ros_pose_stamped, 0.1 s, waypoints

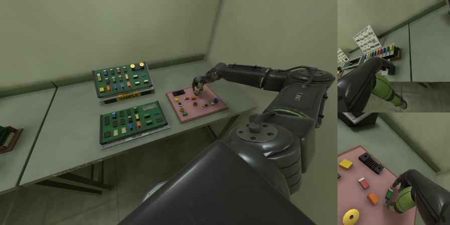R 446 -546 29, -1 1 -100, 98 -18 -1, 26, tips 15 19 125, 15 75 125, 7 43 74, -10 40 66, -22 39 60. L 437 379 263, -1 0 -100, -98 -20 1, 96, tips 15 12 123, 21 -106 124, 4 -106 125, -13 -107 122, -28 -104 102. Base. Head -36 51. Camera 82 -46 525, 51 -38 -77, -59 -80 0
right_pose: {position: {x: 0.4455, y: -0.5465, z: 0.0287}, orientation: {x: -0.769, y: -0.639, z: 0.003, w: 0.007}}
right_gripper: {position: 0.0257}
right_thumb: {thumb_x: 0.0155, thumb_y: 0.0185, thumb_z: 0.1245}
right_index: {index_x: 0.0152, index_y: 0.0750, index_z: 0.1251}
right_middle: {middle_x: 0.0066, middle_y: 0.0433, middle_z: 0.0742}
right_ring: {ring_x: -0.0099, ring_y: 0.0402, ring_z: 0.0661}
right_little: {little_x: -0.0217, little_y: 0.0388, little_z: 0.0597}
left_pose: {position: {x: 0.4373, y: 0.3787, z: 0.2629}, orientation: {x: 0.774, y: -0.633, z: -0.001, w: 0.003}}
left_gripper: {position: 0.0960}
left_thumb: {thumb_x: 0.0150, thumb_y: 0.0120, thumb_z: 0.1231}
left_index: {index_x: 0.0211, index_y: -0.1056, index_z: 0.1242}
left_middle: {middle_x: 0.0040, middle_y: -0.1062, middle_z: 0.1253}
left_ring: {ring_x: -0.0125, ring_y: -0.1069, ring_z: 0.1215}
left_little: {little_x: -0.0281, little_y: -0.1044, little_z: 0.1022}
base: {forward: 0.0000, left: 0.0000, turn_left: 0.000}
head: {pan: -0.637, tilt: 0.884}

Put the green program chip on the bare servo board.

right_pose: {position: {x: 0.4453, y: -0.5465, z: 0.0131}, orientation: {x: -0.772, y: -0.635, z: 0.003, w: 0.009}}
right_gripper: {position: 0.0175}
right_thumb: {thumb_x: 0.0155, thumb_y: 0.0246, thumb_z: 0.1243}
right_index: {index_x: 0.0152, index_y: 0.0712, index_z: 0.1247}
right_middle: {middle_x: 0.0055, middle_y: 0.0433, middle_z: 0.0742}
right_ring: {ring_x: -0.0100, ring_y: 0.0403, ring_z: 0.0659}
right_little: {little_x: -0.0214, little_y: 0.0397, little_z: 0.0586}
left_pose: {position: {x: 0.4373, y: 0.3783, z: 0.2631}, orientation: {x: 0.774, y: -0.633, z: -0.001, w: 0.003}}
base: {forward: -0.0002, left: -0.0001, turn_left: 0.000}
head: {pan: -0.625, tilt: 0.883}
